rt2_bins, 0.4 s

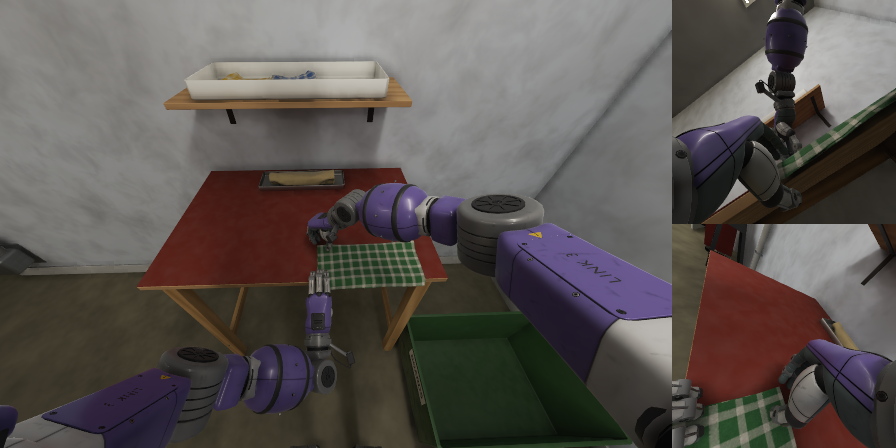R 553 46 31, -2 -2 -100, 62 78 -3, 34, tips 15 22 124, 21 71 125, 4 71 125, -13 72 122. L 435 34 -5, 95 3 -32, -32 -1 -95, 54, tips 15 -12 125, 21 -81 126, 4 -81 125, -12 -81 122. Base. Head 0 46. Camera 103 0 581, 70 0 -72, 0 -100 0

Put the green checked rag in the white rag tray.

0 128 128 120 126 129 128 164 128 128 128 128 128 128 128 128 128 128 128 128 127 128 134 128 128 128 112 128 128 128 128 128 128 128 128 128 128 128 128 128 128 128 128 128
